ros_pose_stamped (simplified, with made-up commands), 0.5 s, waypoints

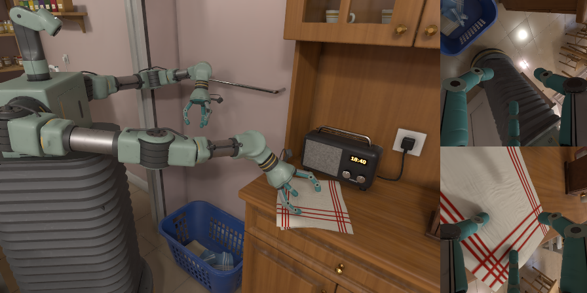R 837 -204 883, 69 -15 -71, 16 -92 35, 88, tips 0 -52 147, 45 26 147, -45 26 147. L 511 244 972, -12 -49 -86, 66 -68 30, 74, tips 0 45 147, 39 -22 146, -39 -22 147. Camera 531 -909 1400, 6 90 -43, 100 -7 0
right_pose: {position: {x: 0.8372, y: -0.2041, z: 0.8826}, orientation: {x: 0.914, y: 0.142, z: 0.356, w: 0.136}}
right_gripper: {position: 0.0878}
right_thumb: {thumb_x: 0.0000, thumb_y: -0.0519, thumb_z: 0.1467}
right_index: {index_x: 0.0449, index_y: 0.0259, index_z: 0.1466}
right_middle: {middle_x: -0.0448, middle_y: 0.0262, middle_z: 0.1466}
left_pose: {position: {x: 0.5108, y: 0.2439, z: 0.9718}, orientation: {x: 0.907, y: 0.331, z: -0.144, w: 0.219}}
left_gripper: {position: 0.0736}
left_thumb: {thumb_x: 0.0000, thumb_y: 0.0450, thumb_z: 0.1466}
left_index: {index_x: 0.0386, index_y: -0.0222, index_z: 0.1463}
left_middle: {middle_x: -0.0389, middle_y: -0.0223, middle_z: 0.1466}

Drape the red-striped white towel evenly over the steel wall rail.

right_pose: {position: {x: 0.8366, y: -0.2044, z: 0.8791}, orientation: {x: 0.913, y: 0.142, z: 0.358, w: 0.138}}
right_gripper: {position: 0.0881}
right_thumb: {thumb_x: 0.0000, thumb_y: -0.0532, thumb_z: 0.1469}
right_index: {index_x: 0.0452, index_y: 0.0261, index_z: 0.1466}
right_middle: {middle_x: -0.0451, middle_y: 0.0262, middle_z: 0.1466}
left_pose: {position: {x: 0.5104, y: 0.2440, z: 0.9722}, orientation: {x: 0.907, y: 0.331, z: -0.142, w: 0.220}}
left_gripper: {position: 0.0742}
left_thumb: {thumb_x: 0.0000, thumb_y: 0.0453, thumb_z: 0.1467}
left_index: {index_x: 0.0390, index_y: -0.0223, index_z: 0.1463}
left_middle: {middle_x: -0.0393, middle_y: -0.0224, middle_z: 0.1467}
